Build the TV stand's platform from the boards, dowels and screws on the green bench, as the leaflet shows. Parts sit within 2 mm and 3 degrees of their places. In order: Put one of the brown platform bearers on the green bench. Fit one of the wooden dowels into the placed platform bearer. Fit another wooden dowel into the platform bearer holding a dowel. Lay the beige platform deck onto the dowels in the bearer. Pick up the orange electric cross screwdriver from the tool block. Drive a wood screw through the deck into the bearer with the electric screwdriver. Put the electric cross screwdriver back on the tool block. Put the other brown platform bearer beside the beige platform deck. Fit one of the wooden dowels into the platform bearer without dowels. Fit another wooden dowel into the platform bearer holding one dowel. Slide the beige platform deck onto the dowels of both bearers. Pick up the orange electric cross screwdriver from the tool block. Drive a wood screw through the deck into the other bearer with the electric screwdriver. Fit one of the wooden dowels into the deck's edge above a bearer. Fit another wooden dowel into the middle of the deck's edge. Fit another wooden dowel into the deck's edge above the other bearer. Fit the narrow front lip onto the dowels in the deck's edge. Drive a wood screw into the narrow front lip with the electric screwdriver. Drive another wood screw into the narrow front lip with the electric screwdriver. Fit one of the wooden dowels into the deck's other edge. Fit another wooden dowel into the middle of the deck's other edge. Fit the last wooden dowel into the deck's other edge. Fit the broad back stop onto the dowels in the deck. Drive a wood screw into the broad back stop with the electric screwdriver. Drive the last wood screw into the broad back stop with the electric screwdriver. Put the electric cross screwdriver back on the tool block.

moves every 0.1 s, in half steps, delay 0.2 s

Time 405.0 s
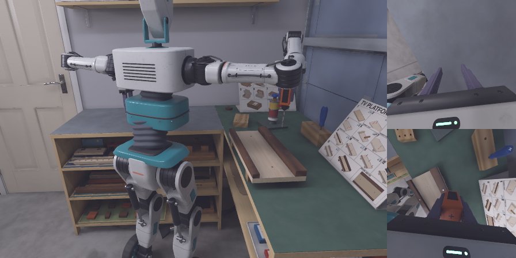C521 R607572523498600499588501452042e581531459 L395612626500600500519500598060e335529584

hold
R500498500
B499500500
B490500500
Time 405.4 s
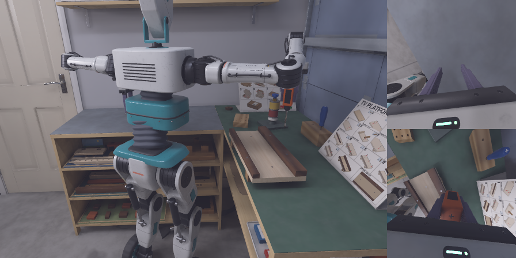C521 R609573523499600499588500452042e581531460 L395612626500600500519500598060e335529584

B475500500
B461500500
B453500500
B454500501
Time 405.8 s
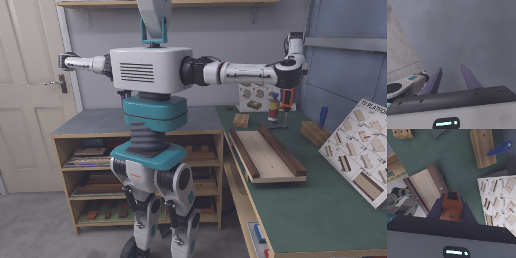C521 R606573518499600498588500452042e579531456 L392612621500600500519500598060e332529580

B464500501
B481500500
B495500495
B502500484
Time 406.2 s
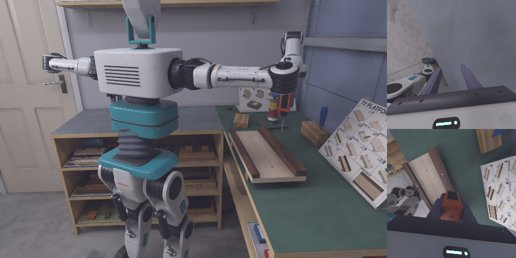C521 R597572501500600499588500452042e570531439 L383611604500600501519499598060e323529563

B502500469
R499498496 L502500499 B501500454
B500500442
R500498497 L501500502 B499500434
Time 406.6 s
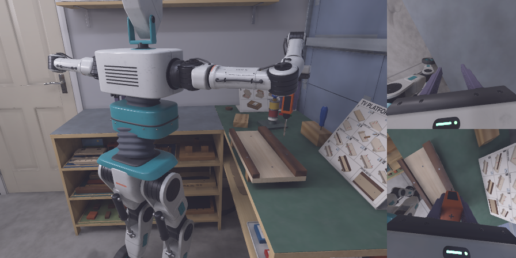C521 R598573491499600499584500446042e567531432 L391612608500600500525500597060e326529567

B499500431
B500500431
B500500435
B500500442
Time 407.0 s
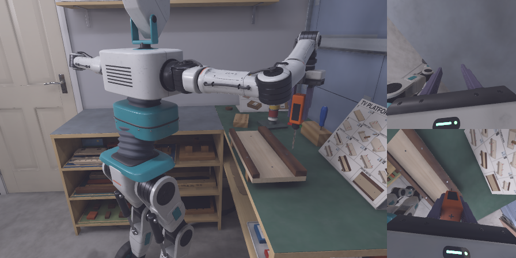C521 R595573459499600499572500430042e553531409 L415612616500600500544500590060e344529588

B500500454
R498498501 B500500468
R500498503 B500500484
R501498504 L497500500 B504500496
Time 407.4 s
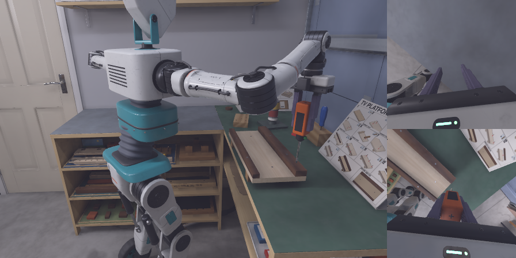C521 R588573435499600500560500420042e537531390 L436612618500600500558500581060e363529604

B515500501
B530500500
R503500503498500501500 B543500499
B553500500
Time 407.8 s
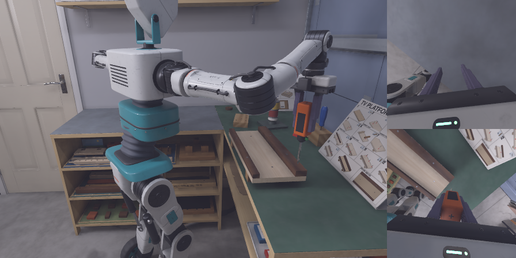C521 R590572435499600500558500419042e536531389 L441611620500600501559499581060e367529607

B558500500
B559500499
B555500499
B548500500
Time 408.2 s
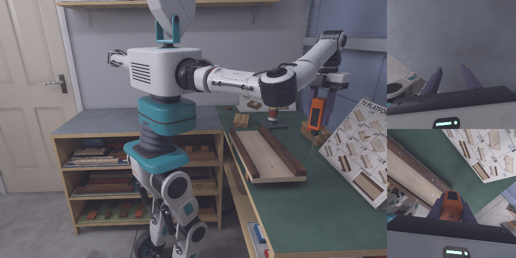C521 R609573449499600499558500419042e554531402 L460612635500600500559500580060e385529620

L497500500 B537500500
B524500500
B510500501
B501500506
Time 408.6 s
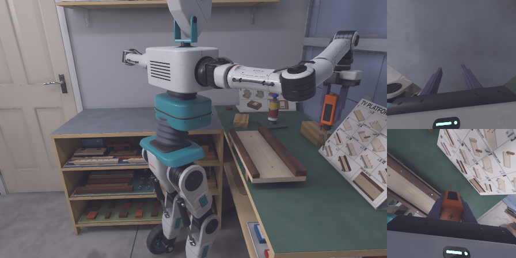C521 R625573461498600499558500419042e571531415 L476612646500600500560500580060e402529633

B498500517
B499500530
R501498504 B500500542
R501498504 L498500501 B501500552
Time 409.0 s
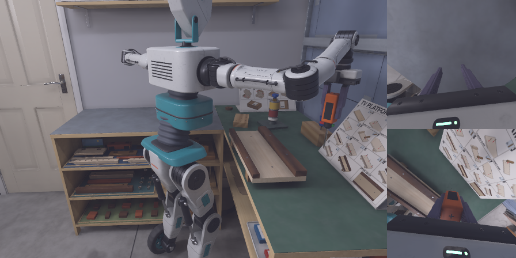C521 R627573466499600499561500421042e575531418 L472612646500600500557500582060e401529633

L497500500 B501500561
R501498502 B500500567
B500500572
R498498501 L497500500 B500500576
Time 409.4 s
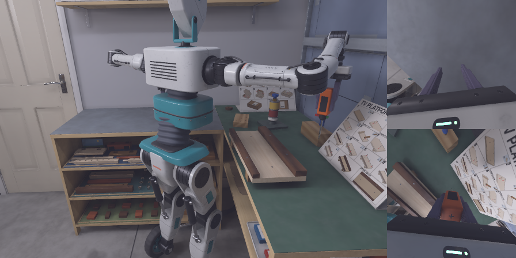C521 R634573492499600499573500432042e589531434 L451612644500600500542500591060e385529619

B500500577
B500500575
B500500571
B500500566
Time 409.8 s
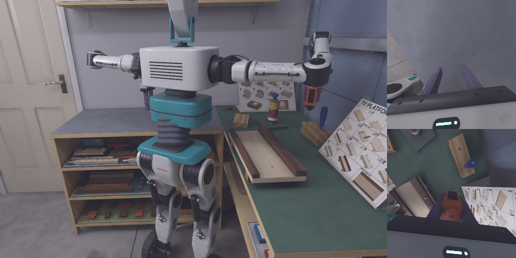C521 R636573528499600498587500451042e606531462 L423612634500600500520500598060e364529595

B500500559
L500500500 B500500550
B500500539
R500498497 B500500527
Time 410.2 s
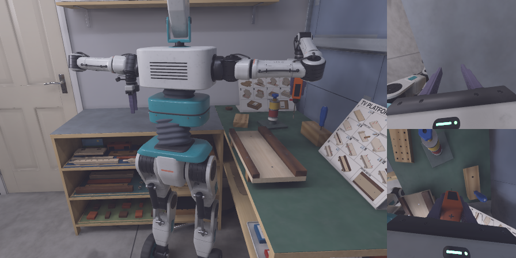C521 R631573558500600498595500468042e615531489 L402612621500600500501500600060e351529570

L503500500 B500500515
R502496496
L501500502
hold
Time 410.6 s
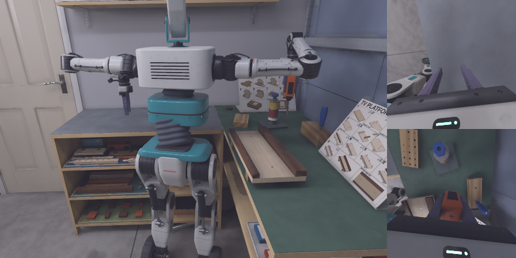C521 R628573569500600498597500475042e617531500 L395612615500600500494500600060e347529559

hold
hold
R514500498500496500500
R532504494500492500500
R555510490500488500500
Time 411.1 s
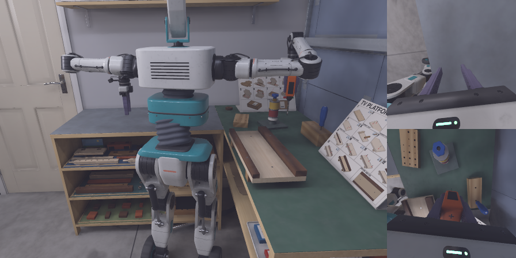C521 R629573568500600498597500475042e617531500 L395612615500600500494500600060e347529559

R575512486500484500500
R588514485500480500500
R592516484500478497500
R588514485500480497500
